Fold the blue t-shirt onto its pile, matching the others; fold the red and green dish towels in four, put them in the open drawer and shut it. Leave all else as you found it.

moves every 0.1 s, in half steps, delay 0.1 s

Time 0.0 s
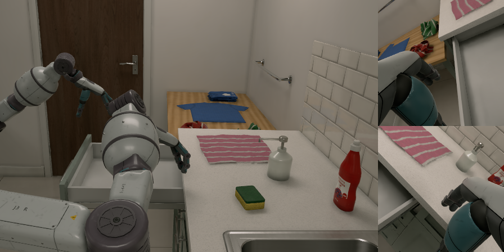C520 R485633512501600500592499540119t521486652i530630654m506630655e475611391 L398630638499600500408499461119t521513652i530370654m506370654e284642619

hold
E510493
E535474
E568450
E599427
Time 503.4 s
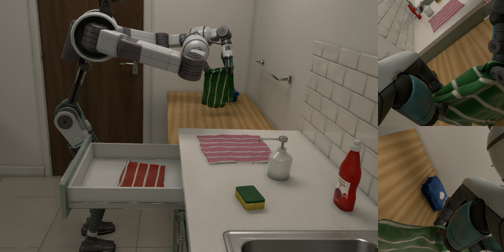C520 R531604810557582506488500599000t522549651i529569654m506569653e506576669 L564608814513599502483500599001t522451651i530430653m506430654e452572870

R497528518 L497530520500500498500
R499532510 L499534510
R500532506 L500532506
R500530494502500500500 L502528494502500500500e502504498
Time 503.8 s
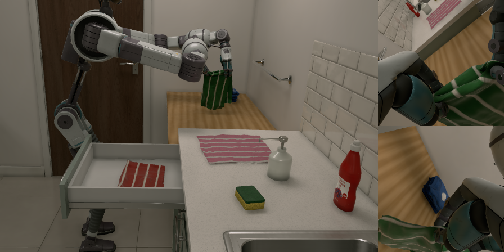C520 R530610816557582506489500599000t522549651i529569654m506569653e506579674 L564614820514599502483500599001t522451651i530430653m506430654e450575872

R500528478504500500500 L500528478504500502500
R500524468506500500500 L502524468506500500500
R500526466506500502500 L501526464506500500500
R501532462504500504500 L499532462
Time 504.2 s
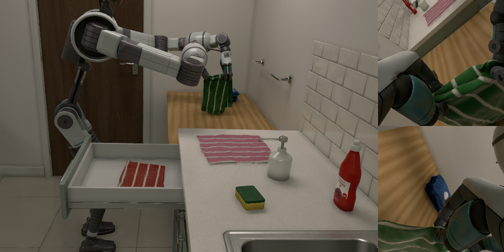C520 R530617812557582508489498599000t522549651i529569654m506569653e505583670 L564620816514599505483498599001t522451651i530430653m506430654e451577870

R501540458504498504500 L501540458504500500500
R501544454504498504500 L501544456504500500500
R500542450504500506500 L500542450504500500500
R500540450504500506500e480512445 L500542450506500500500
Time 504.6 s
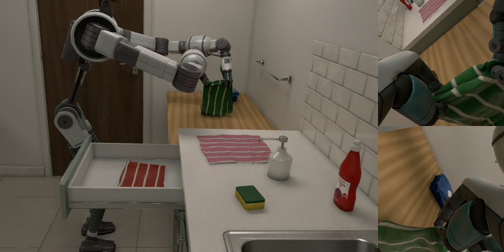C520 R531624804555583511488494599000t522550651i529569654m506569653e501589659 L564628808514599508483495598001t522451651i530430653m506430654e453580867

R501542452504500506500 L501542452
R501540456504500504500 L501538456504500502500e515508479
R499540458504500504500 L501540460504500504500e516506477
R501538458 L503536460504500502500
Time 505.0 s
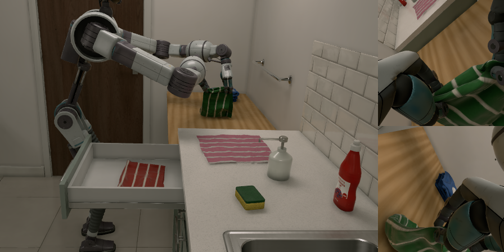C520 R531633794552584514489491599000t522550651i529569654m506569653e496592648 L564637797513599511483491598001t522451651i530430653m506430654e455584862

R501538458504500502500 L501538458504500502500
R499540458504500504500 L501538458504500504500
R499538458504498504500 L501538458504500504500
R501538458504500502500 L501538458504500504500
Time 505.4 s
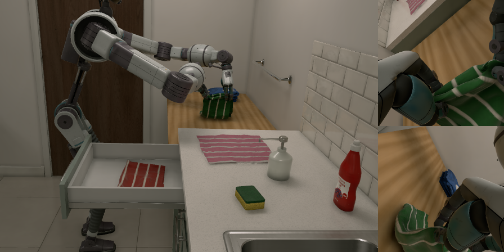C520 R531641785551585517489487599000t522550651i529569654m506569653e491595638 L564645789511598515483487598001t522451651i530430653m506430654e459586857

R501540456504500502500 L501540458504500504500
R499540456504500504500 L503538458504498502500
R501538456506500504500 L503536456504498502500e518506469
R501540456506500504500 L501538456506500502500
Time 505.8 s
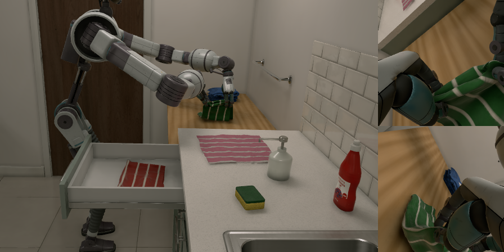C520 R531649776549585519489484598000t522550651i529569654m506569653e485597630 L565653780508598518483484597001t522451651i530430653m506430653e462589850

R501538456506498504500 L501538456506500502500
R501538456506498504500 L501538456506500504500
R501538456506500504500 L501538458506500504500
R501534458504500504500 L501534460504500502500
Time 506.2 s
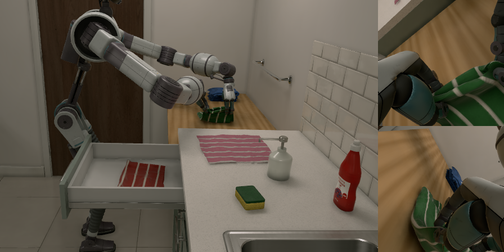C520 R531658767547585524488479597000t522550651i529569654m506569653e480597621 L565661771506597522483479596001t522451651i530430653m506430653e466591842

R501528462504500504500 L501530464504500502500
R501524464504500502500 L501524464504500502500
R500524466504500502500 L500524466504498502500
R498516478 L500514478
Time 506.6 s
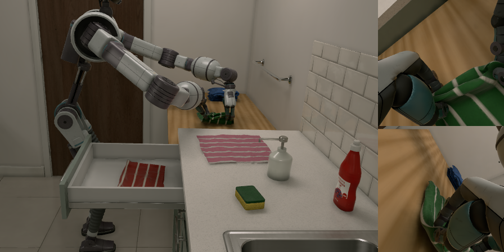C520 R531664759545585527489476596000t522550651i529569654m506569653e476595615 L565668763504597525484476596001t522451651i530430653m506430653e469593833

L501504492
hold
R500500502
hold
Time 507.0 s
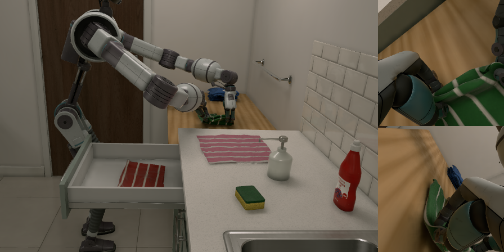C520 R531666756545585528489474596000t522550651i529569654m506569653e475594613 L565670760503596526483474595001t522451651i530430653m506430653e470594831

hold
hold
L502500500
L502500500
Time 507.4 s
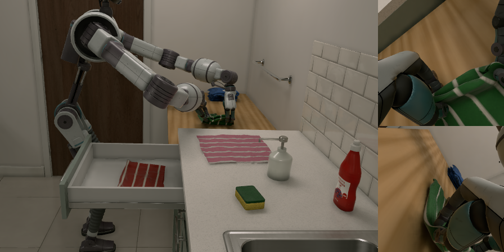C520 R531666756545585528489474596000t522550651i529569654m506569653e475594614 L565670760503596526483475595001t522451651i530430653m506430653e470594831

hold
hold
hold
R500500496t501504499i500497498m500501500 L500500496t500497499i500503499m499500500
R499500492t500492501i500507500m500509501 L499498492t499509501i500492501m499491501
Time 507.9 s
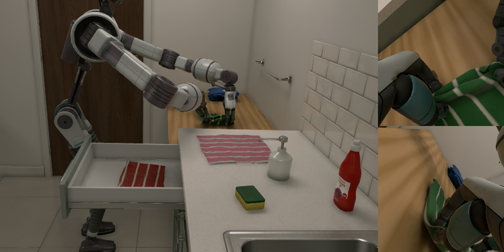C520 R531666756545585528489474596000t522550651i529569654m506569653e475594614 L565670760503596526483475595001t522451651i530430653m506430653e470594831

R499498490t500480502i500518501m500518502 L499498490t499521502i500481501m500482501
R499498490t500476502i500521501m500518501 L501498490t499525502i500477501m500479501
Rm500513500e504486498
R500498498 L500500498m500493500
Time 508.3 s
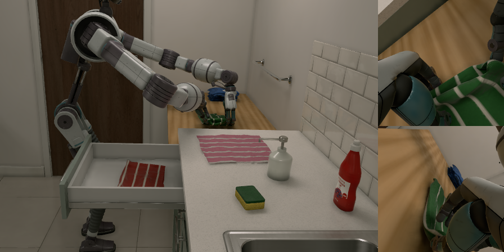C520 R531666754545585528489474596036t522530653i529587655m506587654e474593612 L565669758503596526483475595041t521472653i530411655m506411655e471594830

R502488498m500503500 L500490498
R500482494 L498480494
R499464492494500504500 L500460498494494500500e501482518
R497456492487500509500 L500448506488488501500
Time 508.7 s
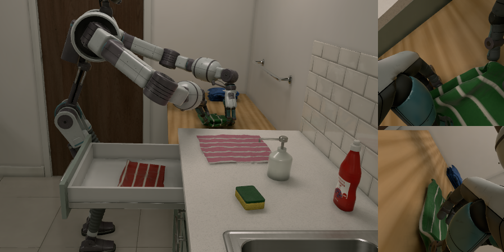C520 R531663753545585527489475596045t522525653i529591654m506591654e475590611 L565666757503597526483475595051t521478653i530407655m506407655e471593830

R498452494483500511500 L501442514484486501500
R496456496483500513500 L499446514484484501500t500497500i500502500m500502500
R505466486487502513500 L499466520488478499500t501496500i500501500m500501500
R514478475491502511500 L502484524492472499500t501492499i500504499m500502499
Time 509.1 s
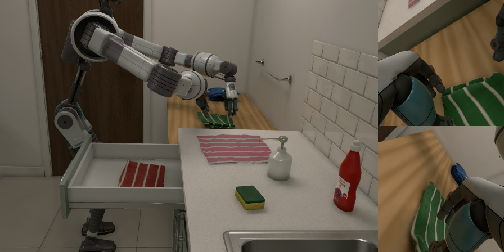C520 R530654751538591517491485598046t522525653i529591654m506591654e479582612 L565655759500599516472485595049t521476653i530407655m506408655e469591837

R518486469493500509500 L502496528494468498500t500499500i499500500m500501500
R518484471493500509500 L502494528494466496500i500501500m500501500e475502544
R516484473493500509500 L500494528492466497500e473500544
R516484473493500509500 L498496530492466497500
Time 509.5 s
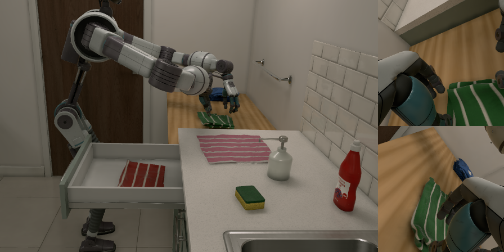C520 R533651744532594512492490599046t522525653i529591654m506591654e480576610 L565653764499599511450490586045t521474653i530409654m506409654e464591845

R518486473495502508500 L498496528494468496500t500501500
R518486471495502508500 L500496528494468496500
R518486471493500509500 L502494528494468496500
R518484471493500509500 L500494528494466496500
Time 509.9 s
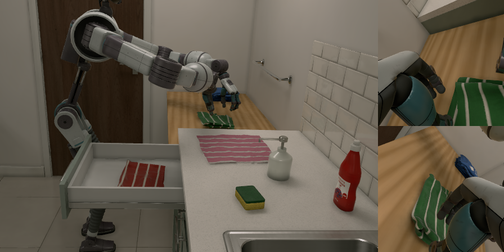C520 R537648738526596508493494600046t522525653i529591654m506591654e480573609 L565652770499600506430495571045t521475653i530409654m506409654e459592853

R518486471493502509500 L498496528494466496500
R516484471493502509500 L498496528494468496500
R516486473493500509500 L500496528494468496500
R518488475495500508500 L500496528494466496500e479506522
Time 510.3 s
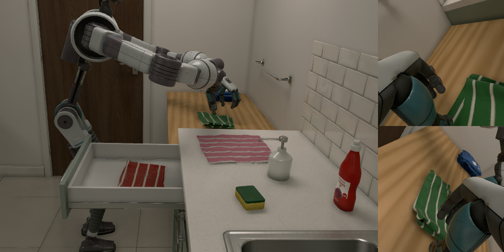C520 R540644732520598502494499600046t522525653i529591654m506591654e480571609 L565651776501600501415500552045t521475653i530409654m506409654e453594859

R527492480497500508500 L500502526496466498500e483506517
R535496485499500508500 L500510522500468498500
R539500491501500510500e515498519 L501514520500470500500
R541500491501502510500 L502514522500468500500
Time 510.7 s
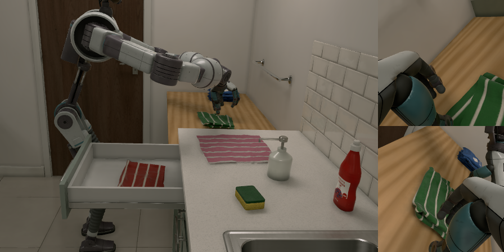C520 R546643728514599501493500600046t522525653i529591654m506591654e481570610 L565652781503600499404503529046t521475653i530409654m506409654e450596862

R541498491501500508500 L501512520500468500500
R537502491501500510500 L497518518502468500500
R539502489501500510500 L499514520502468500500
R539500491501500508500 L499512520502468500500
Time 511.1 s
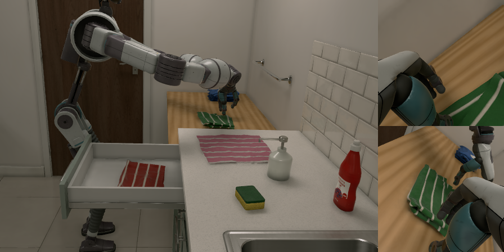C520 R554643726506600502493499600046t522525653i529591654m506591654e484571614 L565655786503600499400503506045t521475653i530409654m506409654e448600861

R539500489501500508500 L499514520500468500500
R535500491501500508500 L499512520500468500500e503510492
R524500494 L499514520502468500500
L501514520502468500500
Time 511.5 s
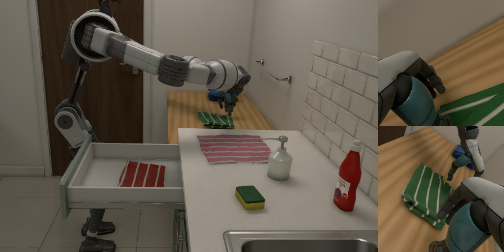C520 R561643724500600503493497600046t522525653i529591654m506591654e488573620 L565658791503600500402503482045t521475653i530409654m506409654e448603860

R500498500500502500500 L501512520500468500500
R498500500 L499512520500468500500
R500502500500500500500e502494500 L497516520502468500500
L499512518502472500500
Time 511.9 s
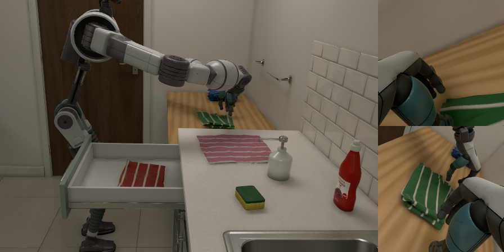C520 R562643724500600503494497600046t522525653i529591654m506591654e488573620 L565661795503600500409503459045t521475653i530409654m506409654e448606857

L501508512502482502500
hold
hold
hold
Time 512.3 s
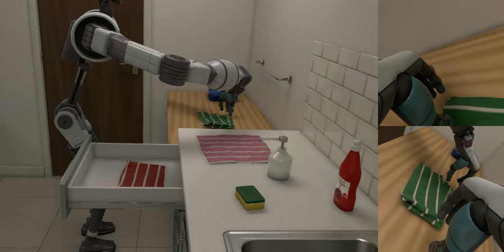C520 R562643724500600503494497600046t522525653i529591654m506591654e488572620 L565662797502600502414503449045t521475653i530409654m506409654e449608854

hold
L502506496500486500500e509500485
L505510492500470500500
R500500500 L507512487500464500500
L507514487500464500500
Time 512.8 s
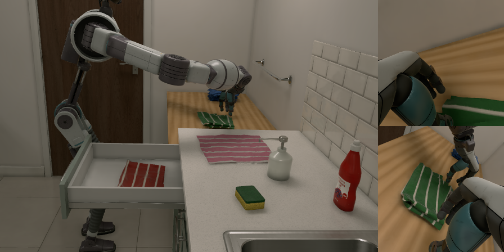C520 R562643724500600503494497600046t522525653i529591654m506591654e488572620 L565663796502600502420503440045t521475653i530409654m506409654e451608851

L505512490500464500500
L505510490500464500500
L505510492502464500500e525504452
L507512489502464500500e527502450
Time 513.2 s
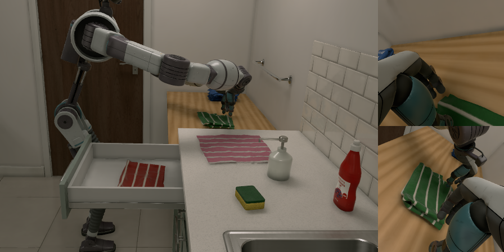C520 R562643724500600503494497600046t522525653i529591654m506591654e488572620 L567665794502600501438502421045t521475653i530409654m506409654e456612841

L507512489502464500500e524502448
L505512490500468500500
L504514494500480500500
L502518498
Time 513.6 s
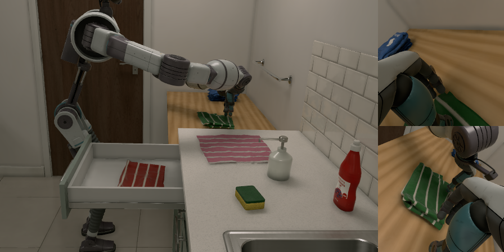C520 R562643724500600503494497600046t522525653i529591654m506591654e488572620 L568668792501600502460502408046t521475653i530409654m506409654e460612830

L500518502
L500516502
L500516500
L500512498
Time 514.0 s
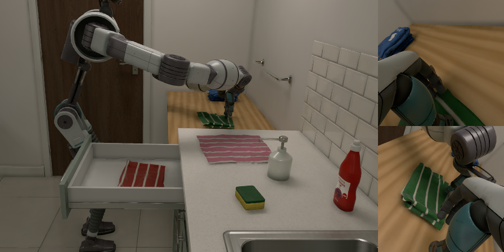C520 R562643724500600503494497600046t522525653i529591654m506591654e488572620 L568672792501600502463502407046t521475653i530409654m506409654e461614828

L500510500
L500510500
L500510500
L500508500
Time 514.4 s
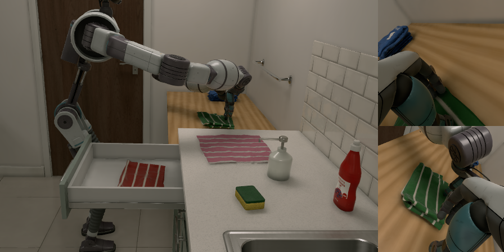C520 R562643724500600503494497600046t522525653i529591654m506591654e488572620 L568674792501600502463502407046t521475653i530409654m506409654e460615827

hold
L500502500
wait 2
L500506500t500498500i500501500m500502500
L500508500m500501500
Lt501493499i500503500m500502500
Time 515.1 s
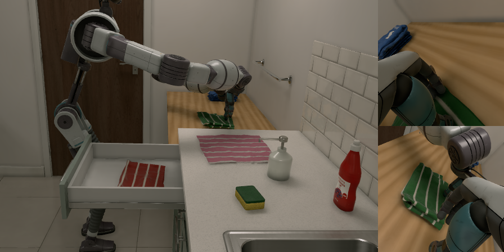C520 R562643724500600503494497600046t522525653i529591654m506591654e488572620 L568675792501600502463502407045t521475653i530410654m506410654e460615827

Lt501488498i500506499m500503499
Lt501487498i500507499m500504499
Li500506499m500504499
Lt501493499i500504500m500503500
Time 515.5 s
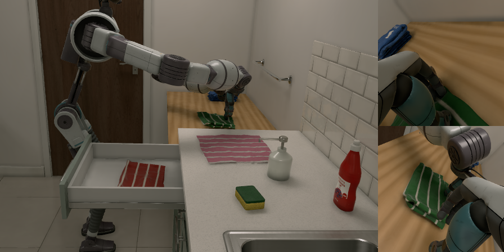C520 R562643724500600503494497600046t522525653i529591654m506591654e488572620 L568675792501600502463502407030t522464652i530416654m506413654e460615827

Lt501495499i500504500m500503500
Lt500495499m500503500
Lt500496499i500504499m500504499
Lt500496500m500503500
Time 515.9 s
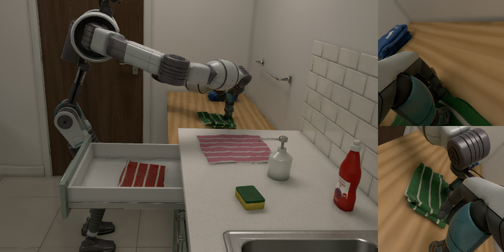C520 R562643724500600503494497600046t522525653i529591654m506591654e488572620 L568675792501600502463502407021t522459651i530420654m506416653e460615827

L500504500m500503500
L500504500t500497500i500502500
Lt500497499i500502500m500503500
Lt500496499i500503500m500503500
Lm500503500
hold
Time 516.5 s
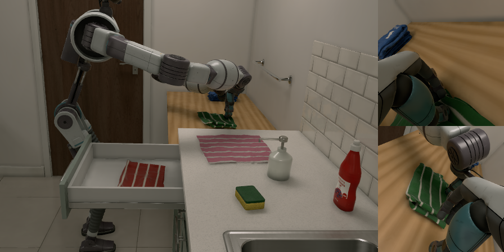C520 R562643724500600503494497600046t522525653i529591654m506591654e488572620 L568675792501600502463503407013t522455651i530424653m506420653e460615827

Lt500497500i500502500m500502500
Lm500502500
Li500503500m500502500
Lt500496499m500503499
L500506500i500503499m500503500
Li500503499
Lm500502500
Lt500496499
Lm500502500
hold
Li500502500
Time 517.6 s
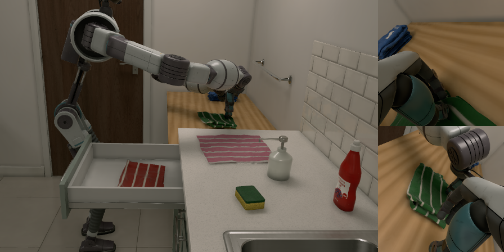C520 R562643724500600503494497600046t522525653i529591654m506591654e488572620 L568675792501600502463503407006t522453651i530427653m506425653e460615827

Lt500496499
hold
Li500503499
Lt500496499m500502499
hold
Lm500502500
hold
L500500500
L500496500m500502500
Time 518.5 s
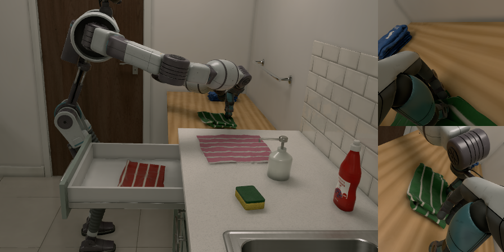C520 R562643724500600503494497600046t522525653i529591654m506591654e488572620 L568675792501600502463503407005t522452651i530428653m506426653e460615827

L500492500t500496499
L500488500
L500488500i500502500
L500486500t501497500m500501500
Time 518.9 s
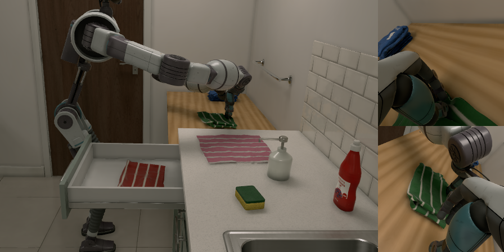C520 R562643724500600503494497600046t522525653i529591654m506591654e488572620 L568673792501600502463503407001t522450650i530429652m506427653e460615827

L498482500
L498476500i499503499m500502499
L496474500t500496499m500502499e505486508
L496474500i500504499m500502500e505486510
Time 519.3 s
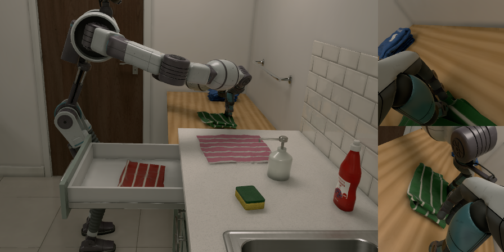C520 R562643724500600503494497600046t522525653i529591654m506591654e488572620 L568669792501600502463502407000t522449651i530430653m506428653e460614828

L496474500
L496478498500500502500i500504499
L498484500t501496499m500501500
L500494500t501495499i500504499
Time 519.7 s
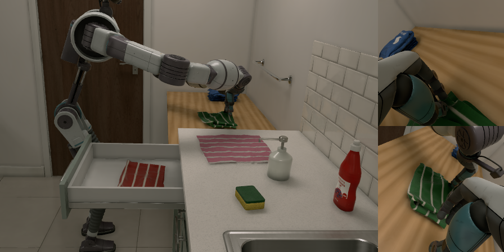C520 R562643724500600503494497600046t522525653i529591654m506591654e488572620 L567664792501600502463503407000t522449651i530430653m506430653e461612830

hold
Li500505499m500501500
Lt501495498m500502499
Li499506498
Lt501494498
Lm500501500
hold
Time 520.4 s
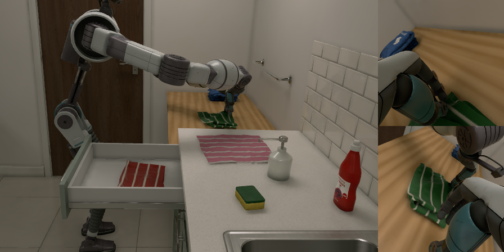C520 R562643724500600503494497600046t522525653i529591654m506591654e488572620 L567663792501600502463503407000t521449651i529430654m506432652e461611830

L494494500500508500500
L484484501500522500500
L476474504500532500500
L472470504500536500500
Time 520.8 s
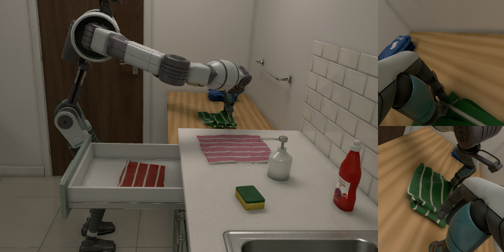C520 R562643724500600503494497600046t522525653i529591654m506591654e488572620 L565661792501600503454503411000t521449651i529430654m506432653e460611833

L474470504500536500500e474488562
L474472502500536500500e474484560
L474476502498534500500e472486558
R502500502 L474480502498534500500
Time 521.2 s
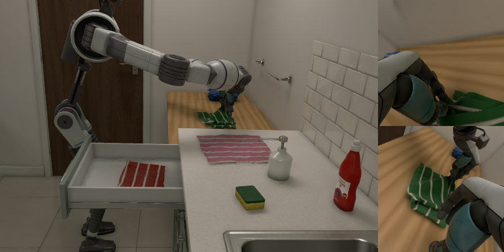C520 R562643724500600503494497600046t522525653i529591654m506591654e488572620 L559655793502600503432504427000t521449651i529430654m506433653e454609846

R502502504 L472486502498534500500
R502500506 L472486502498534500500
R502498506 L472486502498532502500
R502500506 L472486502500532502500
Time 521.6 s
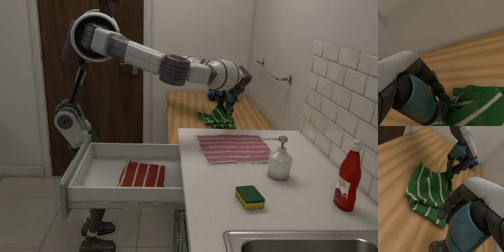C520 R562643725500600503494497600046t522525653i529591654m506591654e489572621 L553652793503600502416503446000t522449651i529430654m506433653e447607857

R502500504 L472486500500532500500e469482544
R502502504 L472488500498532500500e469480544
R502500504 L472486502498532500500
R502502504 L470488502498534500500
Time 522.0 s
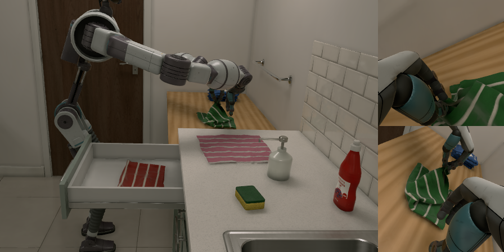C520 R563643726500600503494497600046t522525653i529591654m506591654e489572622 L547649793503600501406503467000t522449651i529430654m506433653e441604866

R503500508 L472490502500532500500
R503500516 L472494502500532500500
R504502522 L474498502498532502500
R504502526 L474500504498530502500
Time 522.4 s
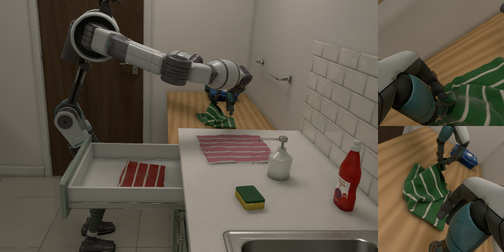C520 R563643728500600503494497600046t522525653i529591654m506591654e490572623 L541647793503600501400503491000t522449651i529430654m506433653e435601874

R504502526 L474500502498530500500
R504502524 L472502500498532500500e472480530
R504502522 L474500502500532500500
R504502524 L474498502500530500500
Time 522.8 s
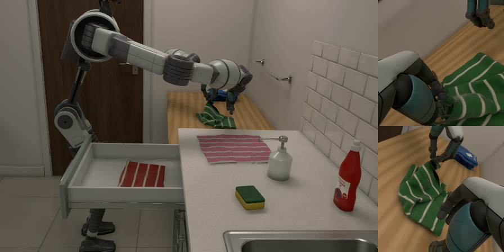C520 R564644734500600503494497600046t522525653i529591654m506591654e492573627 L536647793503600500401503514000t522449651i529430654m506433653e429598880

R504502522 L472502502498530500500
R504502524 L474500502498532500500
R504500524 L474500504500532502500
R504502524e511496517 L474500502500530502500
